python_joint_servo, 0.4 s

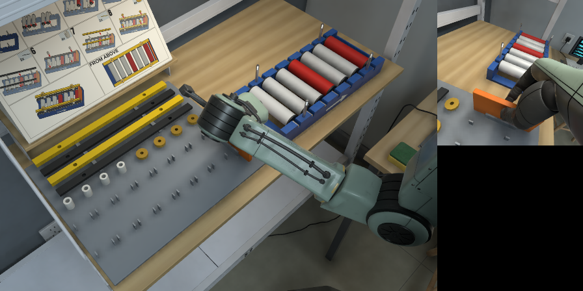R joints -57 1 106 -42 -100 107, 441 276 84, 28 21 -94, 59 -81 0, 0, tips 20 42 148, 22 68 150, 8 52 86, -13 48 76. Torso joints 819. Base. Camera -195 378 855, 60 -7 -80, -12 -99 -1
arm.servo_j([-0.987, 0.015, 1.858, -0.732, -1.750, 1.867])
arm.gripper.move(0.000)
arm.move_thumb(0.020, 0.042, 0.148)
arm.move_index(0.022, 0.068, 0.150)
arm.move_middle(0.008, 0.052, 0.086)
arm.move_ring(-0.013, 0.048, 0.076)
torso.move(0.819)
base.move(0.000, 0.000, 0.000)

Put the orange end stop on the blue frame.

arm.servo_j([-0.924, 0.037, 2.016, -0.745, -1.844, 1.703])
arm.move_thumb(0.021, 0.053, 0.145)
arm.move_index(0.024, 0.058, 0.146)
arm.move_middle(0.008, 0.052, 0.081)
arm.move_ring(-0.013, 0.049, 0.072)
